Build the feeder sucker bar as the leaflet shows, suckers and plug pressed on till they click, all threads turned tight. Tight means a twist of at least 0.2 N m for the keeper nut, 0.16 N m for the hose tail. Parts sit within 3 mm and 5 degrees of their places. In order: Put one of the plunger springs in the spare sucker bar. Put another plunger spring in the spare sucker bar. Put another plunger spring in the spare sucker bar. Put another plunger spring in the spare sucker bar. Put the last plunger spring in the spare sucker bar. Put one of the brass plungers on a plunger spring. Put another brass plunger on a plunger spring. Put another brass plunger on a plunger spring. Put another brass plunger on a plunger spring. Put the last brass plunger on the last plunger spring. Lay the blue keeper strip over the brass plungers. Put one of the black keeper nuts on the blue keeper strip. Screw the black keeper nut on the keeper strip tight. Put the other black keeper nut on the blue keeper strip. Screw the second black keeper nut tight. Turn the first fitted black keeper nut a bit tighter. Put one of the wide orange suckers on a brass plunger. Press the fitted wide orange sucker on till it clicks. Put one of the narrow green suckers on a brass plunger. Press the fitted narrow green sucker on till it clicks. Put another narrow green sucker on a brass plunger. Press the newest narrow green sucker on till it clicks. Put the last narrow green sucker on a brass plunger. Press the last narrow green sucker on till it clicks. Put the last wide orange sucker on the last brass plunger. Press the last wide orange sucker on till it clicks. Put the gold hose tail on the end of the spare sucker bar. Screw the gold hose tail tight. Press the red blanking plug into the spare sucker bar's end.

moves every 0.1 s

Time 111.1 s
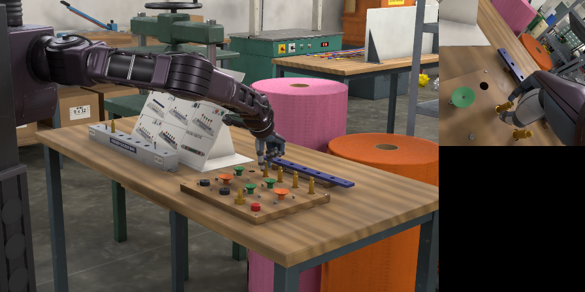C515 R530621650500600500552500585012t513522605i512557605m506536562r491534556l482533550e484552580

R499506501
hold
hold
Rt500506500i501495500
hold
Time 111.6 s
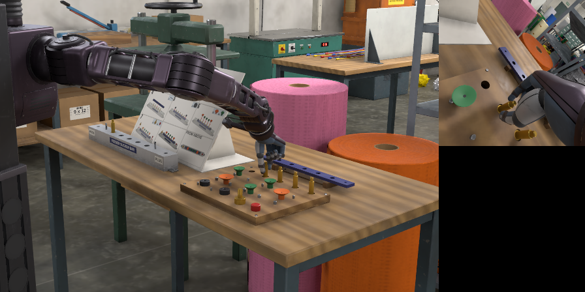C515 R531623650500600500552500585010t513523605i513556605m506536562r491534556l482533550e484551580

Rt500506500i501494500
Rt500505500i500495500
Rt500505500i500495500
Rt500502499i500498499
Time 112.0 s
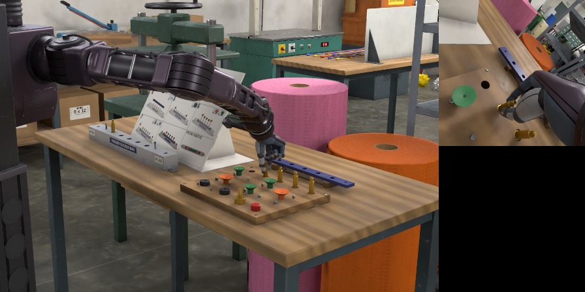C515 R530623650500600500552500585002t513529605i513551606m506537562r491534556l482533550e484551580

Rt500507497i501493497m500500499r500500498l500500499
Rm500500497l500500498
Rt501508498i501493498r500500497
Rm500500497l500500498
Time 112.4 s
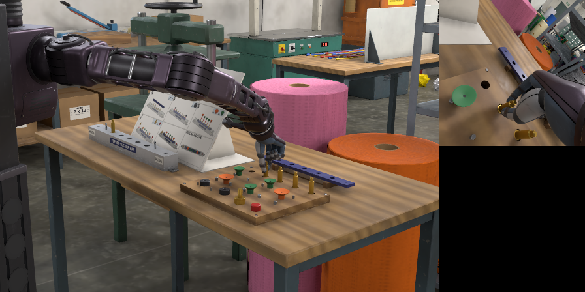C515 R531623650500600500553500585001t512529604i513550605m506537560r492534554l482533548e484551580

Rm500500497r500500498l500500498
Rt501507498r500500498
hold
Rm500500498r500501498l500501499
R499493500
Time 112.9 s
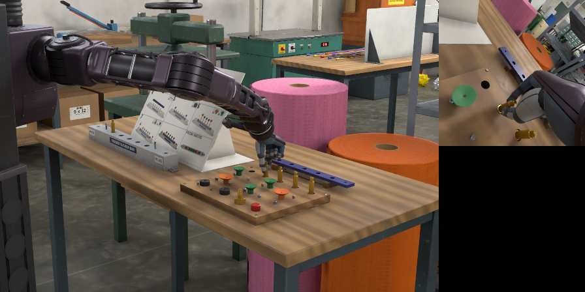C515 R531623650500600500552500585001t512530605i513550605m506537557r492534551l482533546e484551580

R499482500
R495468501
R488457501
R475459502499500501500
